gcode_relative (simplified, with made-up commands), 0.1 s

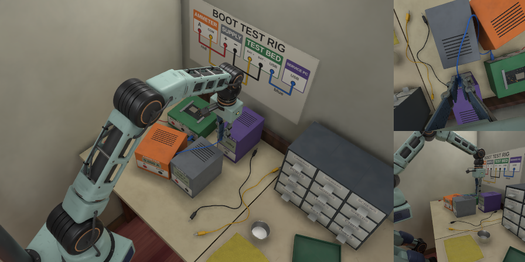R 571 -212 917, 0 0 -100, 37 93 0, 11. Base. Camera -216 -428 1902, 60 24 -76, 38 -92 1

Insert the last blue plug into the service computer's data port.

G91 G1 X1.1 Y-0.1 Z-3.0 A0.0 B0.0 C0.0 S0.0
